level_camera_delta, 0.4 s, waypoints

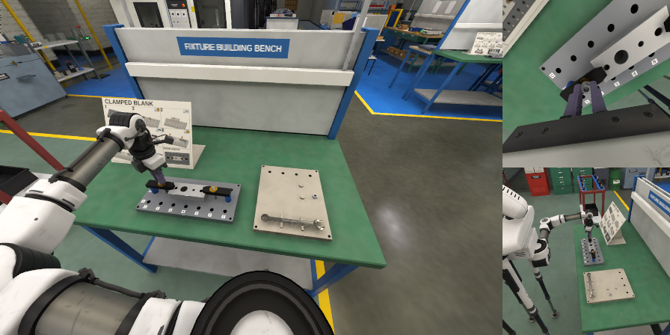R -336 460 412, 0 100 0, 85 0 -52, 16. Base. Head 8 44. Camera 546, 0 70 72, 100 0 0

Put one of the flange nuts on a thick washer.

R500500500500603500484 B500500500
